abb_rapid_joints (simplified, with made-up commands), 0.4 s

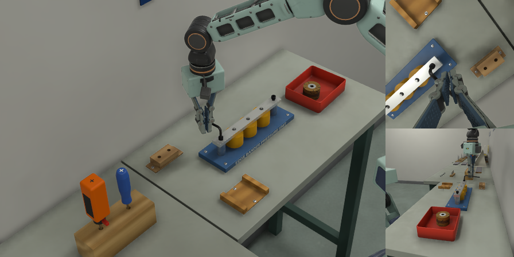R joints -44 46 2 72 -1 62 54, 455 431 106, 0 0 -100, 13 99 0, 4. Torso joints 384. Base. Camera -704 1002 1199, 69 -32 -65, -45 -89 -4
MoveAbsJ [-44.5,46.2,1.6,72.4,-1.2,61.7,53.8], v10, fine, tool0;
g_MoveTo 4.0;
Set_torso [384.5];
Set_base [0.0,0.0,0.0];

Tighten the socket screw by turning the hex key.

MoveAbsJ [-42.4,46.1,1.5,71.4,-1.1,62.5,51.6], v60, fine, tool0;
g_MoveTo 7.0;
Set_base [0.0,0.1,0.0];
